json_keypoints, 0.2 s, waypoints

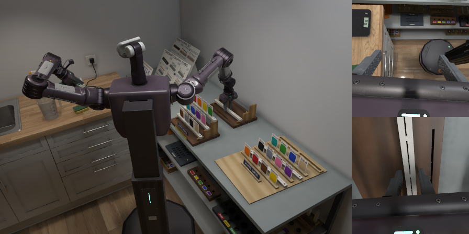R 468 -532 55, 0 0 -100, -43 90 0, 30. L 333 380 360, 22 -60 -77, -94 -35 0, 110. Base. Camera -1214 -172 1162, 82 0 -57, -3 -100 -5
{"right": {"points": [467.9, -531.6, 175.0, 478.5, -554.3, 55.0, 456.9, -509.1, 54.9]}, "left": {"points": [306.9, 451.3, 452.3, 272.2, 357.2, 359.7, 394.2, 402.1, 359.6]}, "base": [0.0, 0.0, 0.000]}

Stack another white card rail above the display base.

{"right": {"points": [467.3, -531.4, 176.6, 478.7, -556.3, 56.7, 455.3, -507.2, 56.6]}, "left": {"points": [306.8, 451.3, 452.2, 272.3, 357.3, 359.6, 394.3, 402.2, 359.7]}, "base": [0.1, 0.0, 0.000]}
